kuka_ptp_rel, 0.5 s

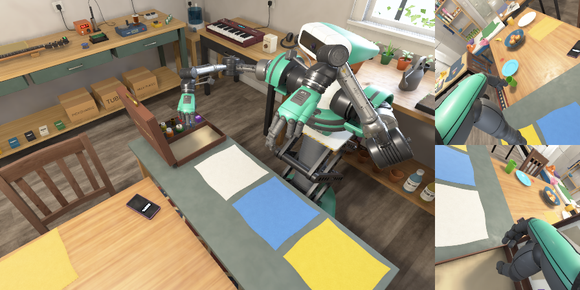R joints 56 76 -30 101 100 -75 -28, 512 -345 967, 0 0 -100, 69 72 0, 33, tips 15 23 124, 23 70 126, 6 71 126, -10 40 66, -21 39 60. L joints 115 33 -48 86 67 -115 40, 534 174 1244, 0 -1 -100, -100 0 0, 96, tips 15 12 123, 23 -106 124, 6 -106 125, -10 -40 69, -22 -39 64. Torso joints 193. Base. Camera 1002 489 1717, -44 -58 -68, -78 63 -4

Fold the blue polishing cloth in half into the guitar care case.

R: PTP_REL {A1 1.13, A2 -3.54, A3 -1.34, A4 1.70, A5 -2.30, A6 -0.66, A7 1.35}
R: GRIP(33.7)
R: SET_index({index_x 0.0, index_y 1.0, index_z 0.0})
L: PTP_REL {A1 -2.61, A2 5.18, A3 -1.41, A4 6.46, A5 5.69, A6 4.38, A7 -1.05}
L: GRIP(73.7)
L: SET_thumb({thumb_x 0.2, thumb_y -15.6, thumb_z 1.7})
L: SET_index({index_x 0.8, index_y 18.1, index_z 1.2})
L: SET_middle({middle_x -0.1, middle_y 14.9, middle_z 0.0})
L: SET_ring({ring_x 0.0, ring_y -0.3, ring_z -1.5})
L: SET_little({little_x 0.3, little_y 0.1, little_z -1.3})
SET_torso({t1 2.1})
